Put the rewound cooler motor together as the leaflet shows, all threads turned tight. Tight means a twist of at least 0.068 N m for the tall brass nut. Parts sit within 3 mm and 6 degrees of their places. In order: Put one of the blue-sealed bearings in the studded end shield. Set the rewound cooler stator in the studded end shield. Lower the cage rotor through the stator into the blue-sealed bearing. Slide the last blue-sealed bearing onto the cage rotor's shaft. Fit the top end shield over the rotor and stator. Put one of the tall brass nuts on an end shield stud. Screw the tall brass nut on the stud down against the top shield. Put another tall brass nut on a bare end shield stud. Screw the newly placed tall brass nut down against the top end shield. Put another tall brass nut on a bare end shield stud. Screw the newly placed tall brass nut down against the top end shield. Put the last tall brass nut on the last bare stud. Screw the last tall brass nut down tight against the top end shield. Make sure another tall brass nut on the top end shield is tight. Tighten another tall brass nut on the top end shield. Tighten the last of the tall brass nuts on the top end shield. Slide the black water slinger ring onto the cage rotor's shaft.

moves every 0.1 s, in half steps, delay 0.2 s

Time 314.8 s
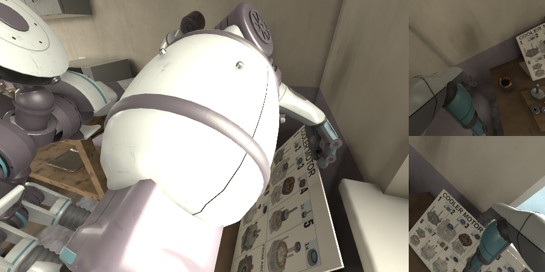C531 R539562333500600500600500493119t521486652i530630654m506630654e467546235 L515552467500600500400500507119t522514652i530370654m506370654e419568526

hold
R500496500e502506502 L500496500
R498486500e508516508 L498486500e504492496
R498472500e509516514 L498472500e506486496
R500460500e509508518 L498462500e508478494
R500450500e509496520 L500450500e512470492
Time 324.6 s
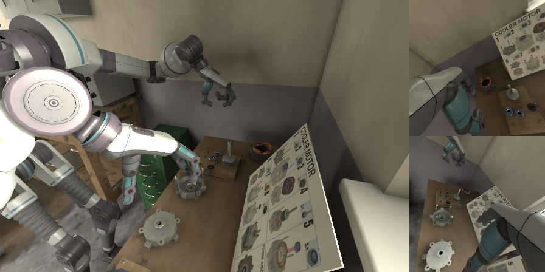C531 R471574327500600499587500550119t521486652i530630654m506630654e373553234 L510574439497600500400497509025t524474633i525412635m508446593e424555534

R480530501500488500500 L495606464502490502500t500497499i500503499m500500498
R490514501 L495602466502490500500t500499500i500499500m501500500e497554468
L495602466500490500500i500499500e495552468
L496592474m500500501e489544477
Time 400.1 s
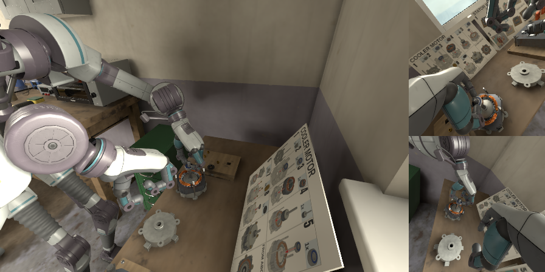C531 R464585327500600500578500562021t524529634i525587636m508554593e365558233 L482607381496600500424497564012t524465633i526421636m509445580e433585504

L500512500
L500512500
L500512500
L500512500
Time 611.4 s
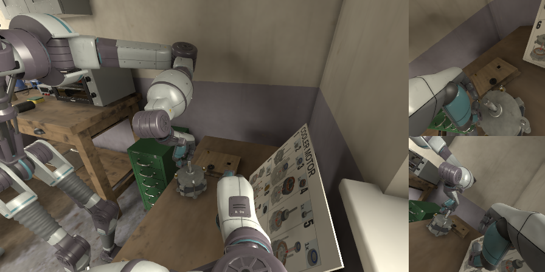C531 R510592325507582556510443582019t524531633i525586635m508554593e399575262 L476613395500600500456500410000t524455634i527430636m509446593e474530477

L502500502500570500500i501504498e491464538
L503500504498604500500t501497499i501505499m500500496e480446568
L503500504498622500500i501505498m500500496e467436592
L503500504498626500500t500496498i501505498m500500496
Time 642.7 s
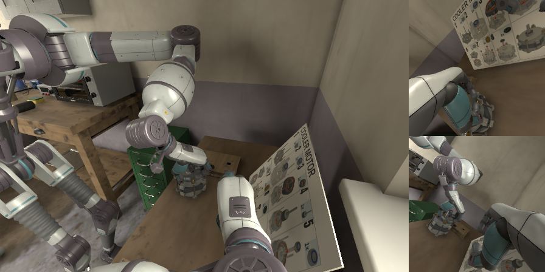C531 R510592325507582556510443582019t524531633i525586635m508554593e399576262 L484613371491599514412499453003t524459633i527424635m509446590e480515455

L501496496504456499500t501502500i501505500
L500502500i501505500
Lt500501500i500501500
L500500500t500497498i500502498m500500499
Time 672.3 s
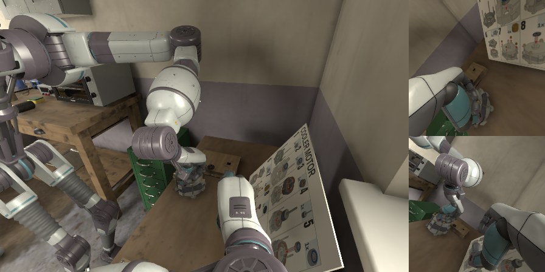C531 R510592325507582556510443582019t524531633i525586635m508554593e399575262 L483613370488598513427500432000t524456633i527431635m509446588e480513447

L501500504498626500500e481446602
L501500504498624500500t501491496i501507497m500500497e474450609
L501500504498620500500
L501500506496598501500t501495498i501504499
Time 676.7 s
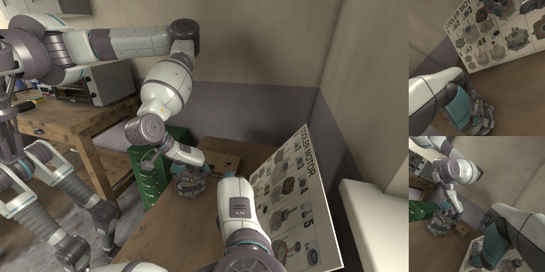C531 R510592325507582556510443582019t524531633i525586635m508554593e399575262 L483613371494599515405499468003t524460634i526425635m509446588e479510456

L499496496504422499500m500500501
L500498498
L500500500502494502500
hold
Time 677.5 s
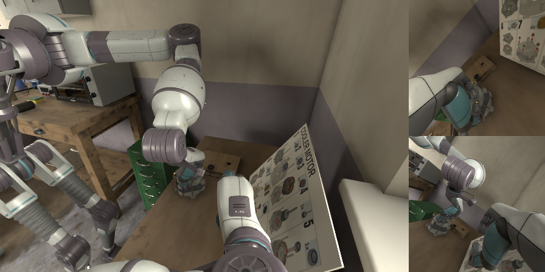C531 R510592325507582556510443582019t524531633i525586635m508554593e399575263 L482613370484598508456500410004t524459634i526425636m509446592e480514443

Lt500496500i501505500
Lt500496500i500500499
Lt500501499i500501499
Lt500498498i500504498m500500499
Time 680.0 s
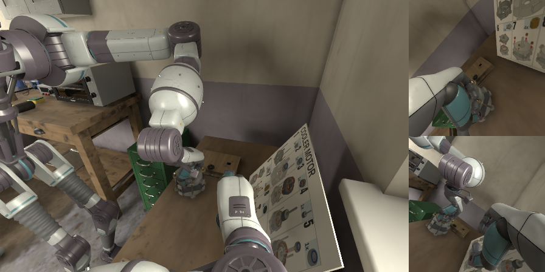C531 R510592325507582556510443582019t524531633i525586635m508554593e399576262 L481613370485598509450500413000t525454633i529430635m509445583e481512443

hold
Lt502486492m500500499
L502500498500502500500t502485491i499515491m500500499
L502500498500508500500
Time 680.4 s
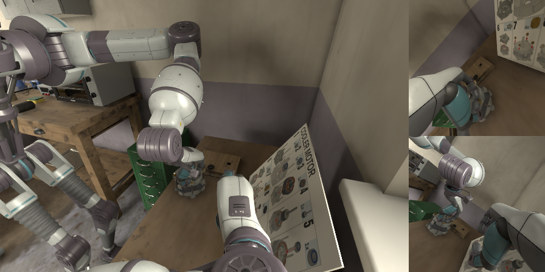C531 R510592325507582556510443582019t524531633i525586635m508554593e399576262 L481613370485598509450500413000t525454633i531431635m509445582e481512443

L502500498500516500500
L502500498500520500500t502483490i499516490m500500499
L502500498500520500500
L500500498500520500500
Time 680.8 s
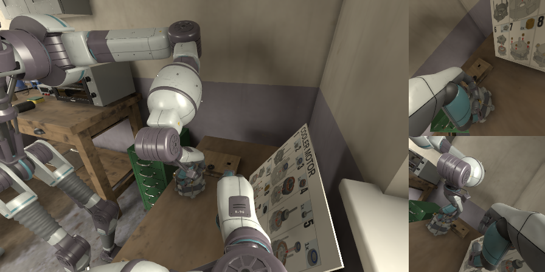C531 R510592325507582556510443582019t524531633i525586635m508554593e399576262 L481613370486598510444500417000t525454633i532431635m509445581e481511443

L498500500500520500500t504482490i502517489m500500499
L498500500500520500500
L498500500500520500500
L500500500500520500500e499486504
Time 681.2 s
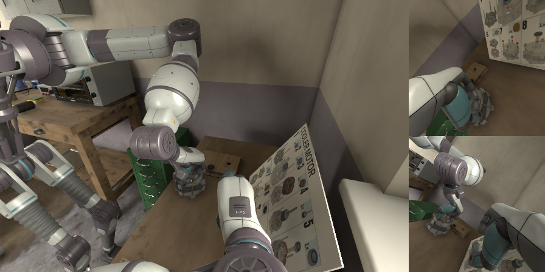C531 R510592325507582556510443582019t524531633i525586635m508554593e399576262 L482613370488599512433500425000t524454634i528430636m509445580e481510444

L500500500500520500500
L500500500500520500500
L498502500500522500500
L498502500500524500500
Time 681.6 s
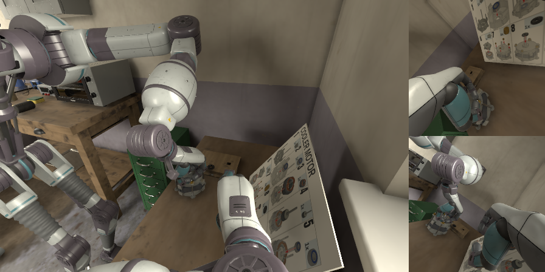C531 R510592325507582556510443582019t524531633i525586635m508554593e399575262 L482613370489599513424501435000t524454634i528430636m509445579e480508445

L500500500500528500500
L500500500498530502500e498482512
L500502500498530500500
L498502500500530500500
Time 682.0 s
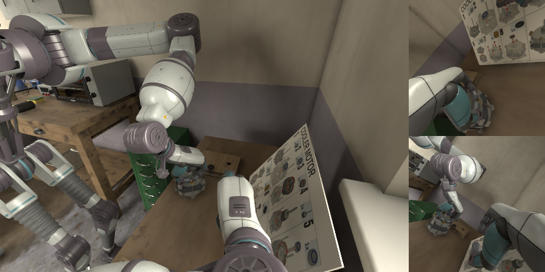C531 R510592325507582556510443582019t524531633i525586635m508554593e399575263 L482613371492599515415501447000t525454634i528430636m509445579e480506447

L498502500500530500500
L500502500500530500500
L500502500500530500500
L502502500500530500500e496484517
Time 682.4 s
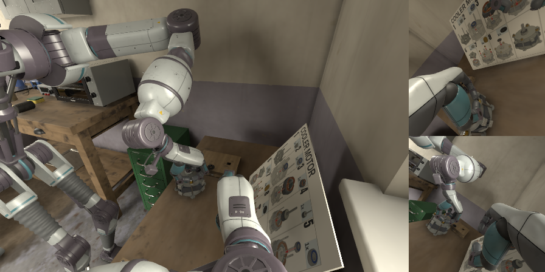C531 R510592325507582556510443582019t524531633i525586635m508554593e399576262 L482613371495599516406500466000t526454634i528430636m509445579e480503450

L502502500500528500500
L502502500500518500500
hold
hold
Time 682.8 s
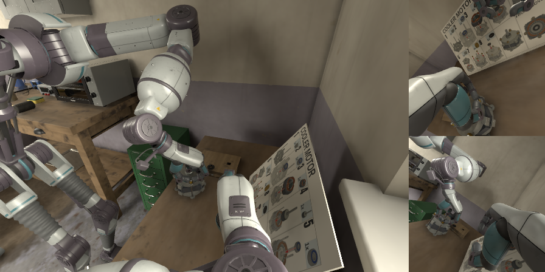C531 R510592325507582556510443582019t524531633i525586635m508554593e399575263 L482613371499598517401501488000t527454634i528430636m509445579e479500453

hold
Lt500491495i501510495
L500502502t501500500i500501500
Lt500501500i500499500
hold
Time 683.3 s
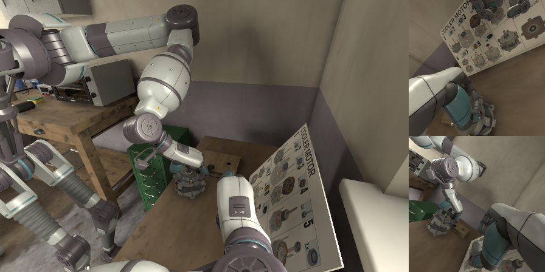C531 R510592325507582556510443582019t524531633i525586635m508554593e399575263 L482613371499599517401501489000t526455634i528430636m509445579e479500454

Lt500501500i500498500
Lt500502500i500498500
L500500500t500506500i500495500
Lt499504500m500501503
Li499497500m500501507
Lt498499499m500500507
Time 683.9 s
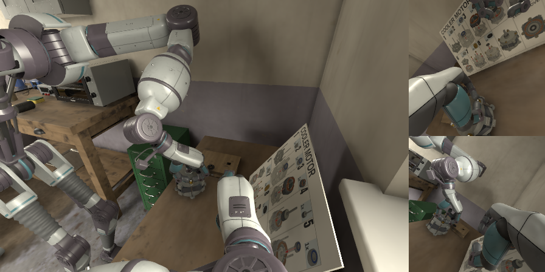C531 R510592325507582556510443582019t524531633i525586635m508554593e399575263 L482613371499599517401500489000t527457634i528428636m509445579e479500454

Lm499500508
Lm499500506
Lm500500505
Li500501499
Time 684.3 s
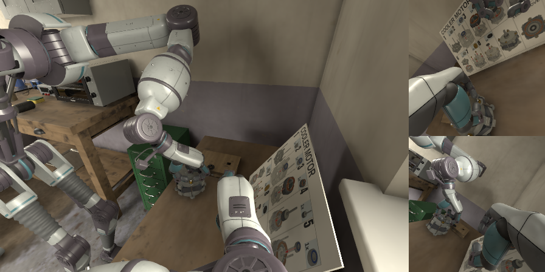C531 R510592325507582556510443582019t524531633i525586635m508554593e399575263 L482613371499599517401500489004t525459633i527424636m509446588e479500454

hold
hold
L500500498
L499500496500472502500e503514479
L499502496500424502500e507534454
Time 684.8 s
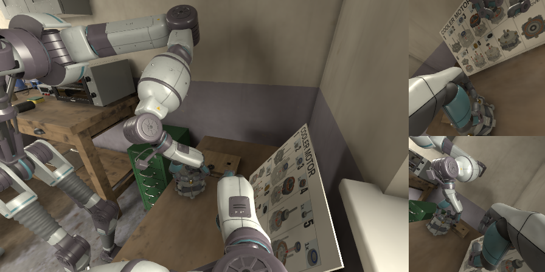C531 R510592325507582556510443582019t524531633i525586635m508554593e399575263 L482613371499599517401500489003t525459633i527425635m509446592e479500454

L499502494500414500500
L499502494502448500500
hold
L498498502
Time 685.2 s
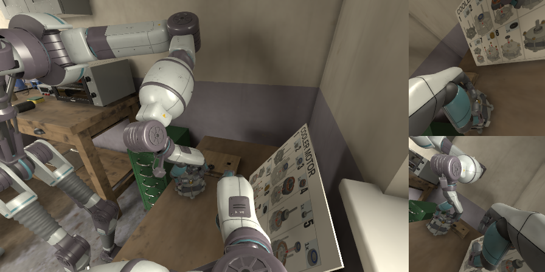C531 R510592325507582556510443582019t524531633i525586635m508554593e399575263 L482613370491599514414499448003t524459633i527425635m509446592e480505448

hold
hold
L500502500t500499500i500501500
L498502502t499495500i500504500
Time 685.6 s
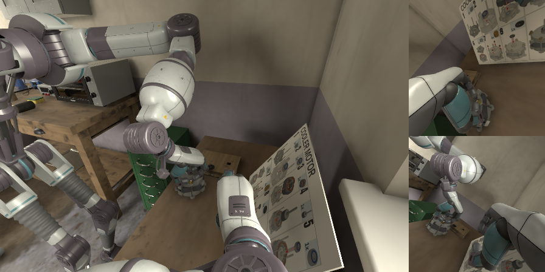C531 R510592325507582556510443582019t524531633i525586635m508554593e399575263 L481613370490598515416500446003t524459633i527425635m509446592e480506447

Li500504500
Lt500496500i500505500
Lt500497500i500505500
Lt500497500i500505500
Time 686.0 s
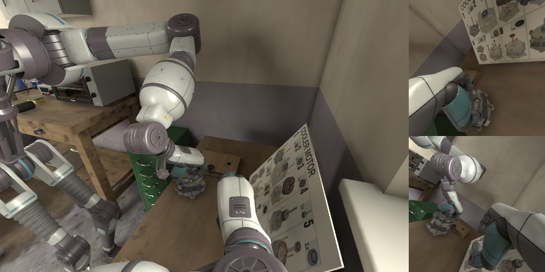C531 R510592325507582556510443582019t524531633i525586635m508554593e399575263 L481613370490598515416500446000t524455633i527429635m509446592e480506447

Lt501498499i501503499
Lt502491495i502509495m500500497
Lt503485491i503514490m500501496
Lt503483489i503516489m500500496
Lt503481489i503518489m500500496
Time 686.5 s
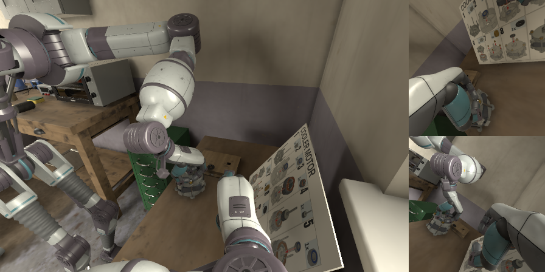C531 R510592325507582556510443582019t524531633i525586635m508554593e399575263 L481613370490598515416500446000t524454634i527431636m509446592e480506447

Lm500500496
L500500498m500500496
Lm500500496
hold
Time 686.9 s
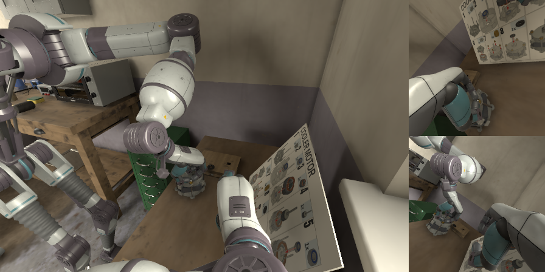C531 R510592325507582556510443582019t524531633i525586635m508554593e399575263 L481613370490598515416500446000t524454634i527431636m509446585e480506447

Lm500500496
hold
hold
Lm500498498
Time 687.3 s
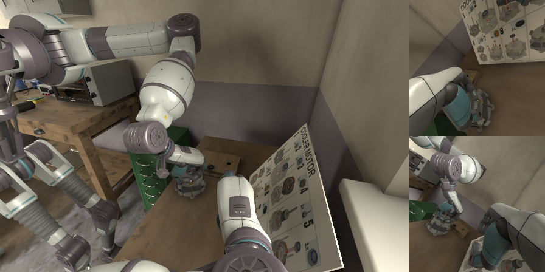C531 R510592325507582556510443582019t524531633i525586635m508554593e399575263 L481613370490598515416500446000t524454634i527431636m509446581e480506447

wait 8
L498500500500506498500
L498500500500514500500
L500500500500520500500e499488506
L500500500500520500500
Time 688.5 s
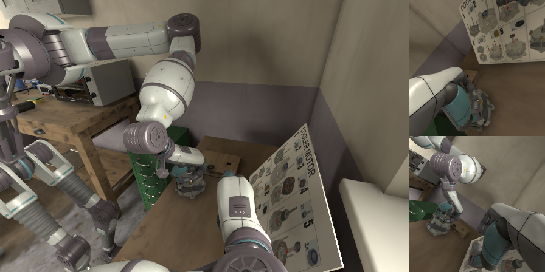C531 R510592325507582556510443582019t524531633i525586635m508554593e399575263 L481613370491599515415500448000t524454634i527431636m509444578e480506447

L500500500500520500500
L500500500500520500500
L500500500500520500500
L500500500500520500500e499484510
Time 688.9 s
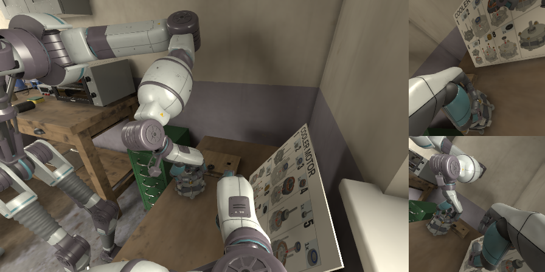C531 R510592325507582556510443582019t524531633i525586635m508554593e399575263 L481613371493598516409500458000t525454634i527431636m509444578e480504449

L502502500500520500500
L502500500500518500500
L502500500498514500500
L500502500498510500500
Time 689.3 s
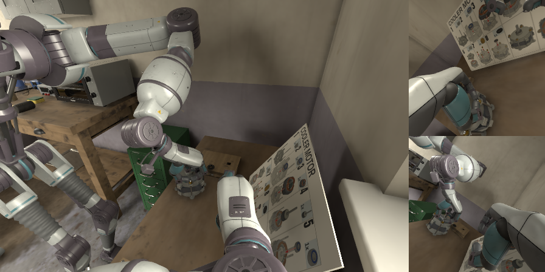C531 R510592325507582556510443582019t524531633i525586635m508554593e399576262 L481613371495598517404500473000t525454634i527431636m509444578e480502450

L500502500500508500500
L500500500500508500500
L500500500500508500500
L500502500500506500500
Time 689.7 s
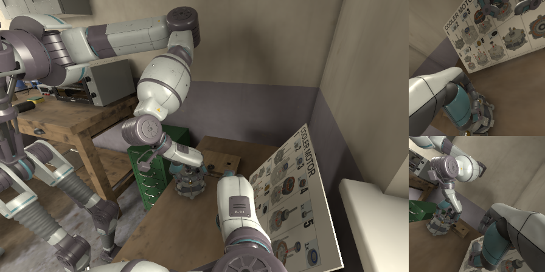C531 R510592325507582556510443582019t524531633i525586635m508554593e399576262 L482613371497599517402500481000t525454634i527431636m509444578e479501452

L502502502500508500500
L502500502500510500500
L502502502500510500500
L500502500500510500500
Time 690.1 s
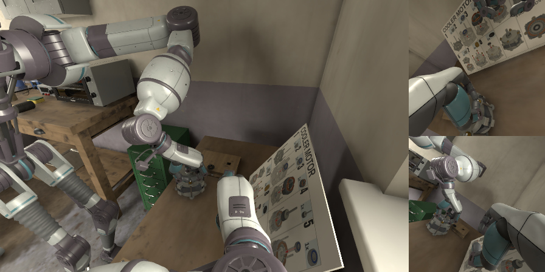C531 R510592325507582556510443582019t524531633i525586635m508554593e399576262 L482613371498599517401500486000t525454634i527431636m509444578e479501453

L500502500500510500500
L500502500500512500500e499488506
L502502502500518500500
L502502502500524500500e496506531
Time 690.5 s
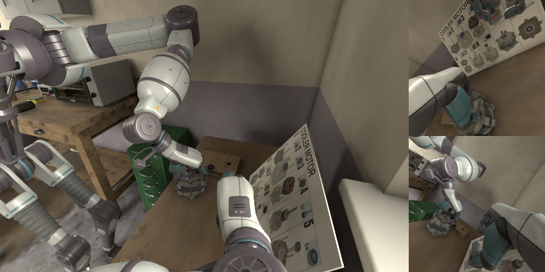C531 R510592325507582556510443582019t524531633i525586635m508554593e399576262 L482613371499599517400500493000t525454634i527431636m509444578e479500455

L502502500500528502500e495526549
L502502500498528502500
L500500502500492498500e502490486
L500500502500480498500
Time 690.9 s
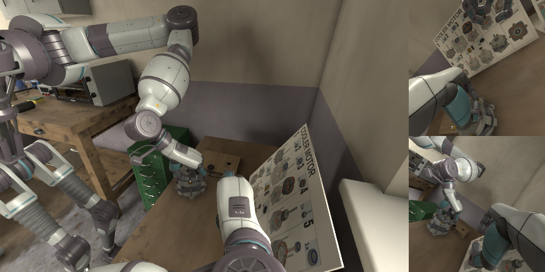C531 R510592325507582556510443582019t524531633i525586635m508554593e399575262 L482613371501598517400500505000t526454634i527431636m509444578e478501460

hold
hold
hold
R500500502 L500500500500506500500t501481489i504518488
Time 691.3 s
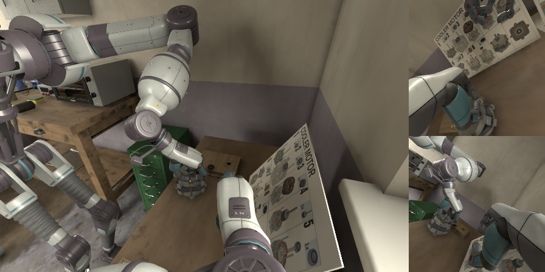C531 R510592324507582556510443582019t524531633i525586635m508554593e399576262 L482613371501598517400501504000t525454634i527431636m509444578e478500459

L500500500500512500500
L500500500500516500500
L500500500500514500500e497512523
L500500500500498500500e500502500
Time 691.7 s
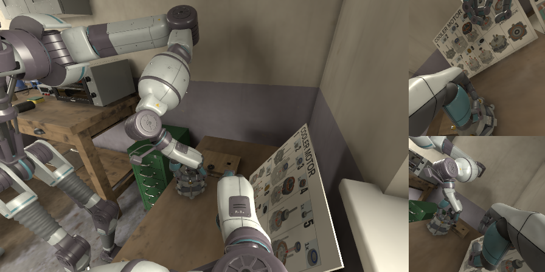C531 R510592325507582556510443582019t524531633i525586635m508554593e399576262 L482613371502599517400501507000t525454634i527431636m509444578e478499459

Le501496490
hold
hold
hold
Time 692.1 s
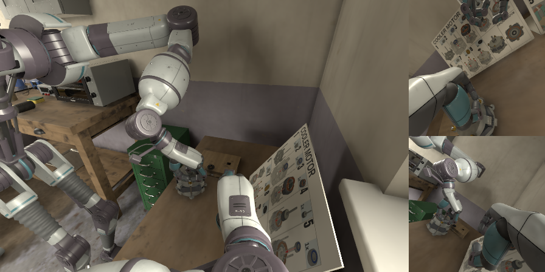C531 R510592325507582556510443582019t524531633i525586635m508554593e399575263 L482613371502598517400501509000t525454634i527431636m509444578e478500460

Lt500484491i503516490
Lt500493496i501507496
L500500500t500501500i499500500
Li499499500
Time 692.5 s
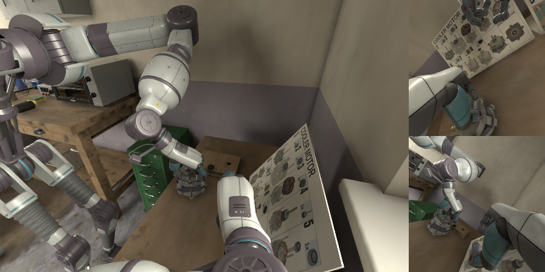C531 R510592325507582556510443582019t524531633i525586635m508554593e399575263 L482613371502598517400501509000t525454634i528431636m509444578e478500460

Lt501501500
Lt501502500i500498500
Lt500503500i499497500
Lt499505500i499494500m500501505
Lt499503500m500502509
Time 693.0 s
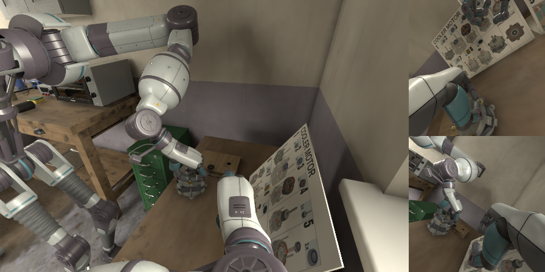C531 R510592325507582556510443582019t524531633i525586635m508554593e399575263 L482613371502598517400501509000t525455634i527430636m509444578e478500460

Li500498499m500502509
Lt500500499m500500507
Lm500500506
hold
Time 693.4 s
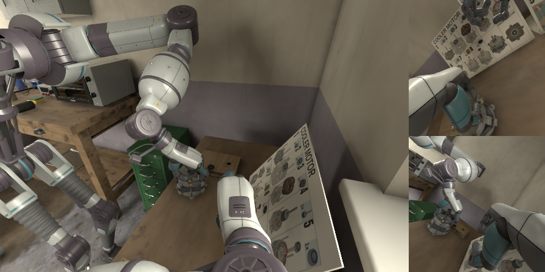C531 R510592325507582556510443582019t524531633i525586635m508554593e399575263 L482613371502598517400501509003t524459634i526424636m509446587e478500460

hold
L500480500
L500458502e496470511
Re502504498 L498434512e488452526
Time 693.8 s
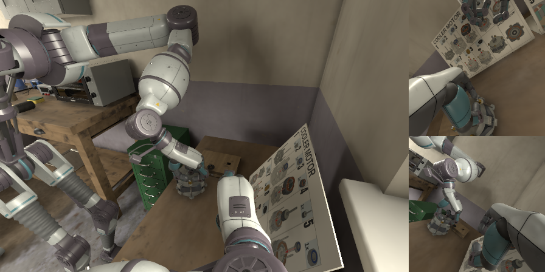C531 R510592325507582556510443582019t524531633i525586635m508554593e399575263 L482613371502598517400501509003t524459633i527425635m509446592e478500460

L494428525500498500500e484452543
L497432533496488499500e482460543
L490466540494476501500e489486536
L492482540492468499500
